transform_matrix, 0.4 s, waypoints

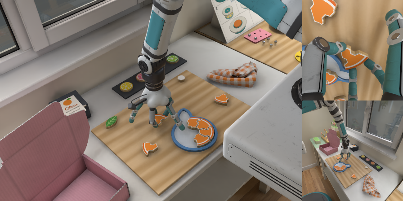R 575 24 65, 0 0 -100, 49 -87 0, 51, tips 0 -33 146, 91 -30 144, 19 27 146, -19 27 146, -95 -31 143. Base. Camera -91 586 926, 58 -47 -66, -69 -72 -10
matrix: 0.869 0.495 0.001 0.575 0.495 -0.869 0.004 0.024 0.003 -0.003 -1.000 0.065; gripper: 0.051; thumb: 0.000 -0.033 0.146; index: 0.091 -0.030 0.144; middle: 0.019 0.027 0.146; ring: -0.019 0.027 0.146; little: -0.095 -0.031 0.143
base: 0.000 0.000 0.000

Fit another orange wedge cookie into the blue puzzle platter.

matrix: 0.228 0.974 -0.002 0.538 0.974 -0.228 0.000 0.020 0.000 -0.002 -1.000 0.067; gripper: 0.036; thumb: 0.000 -0.026 0.143; index: 0.089 -0.029 0.145; middle: 0.016 0.020 0.143; ring: -0.016 0.022 0.144; little: -0.099 -0.033 0.140
